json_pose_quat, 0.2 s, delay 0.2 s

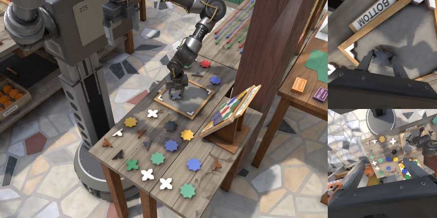R 313 -46 1332, 0 0 -100, 0 100 0, 110. L 341 235 828, 0 0 -100, 65 76 0, 54. Base. Camera 944 -603 1879, -42 51 -75, 78 63 0
{"right": {"position": [0.313, -0.046, 1.332], "rotation": [0.000, 0.000, -1.000, 0.000], "gripper": 0.110}, "left": {"position": [0.341, 0.235, 0.828], "rotation": [0.002, -0.348, -0.938, 0.001], "gripper": 0.054}, "base": [0.000, 0.000, 0.000]}

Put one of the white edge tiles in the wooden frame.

{"left": {"position": [0.336, 0.249, 0.850], "rotation": [0.002, -0.358, -0.934, 0.001]}}
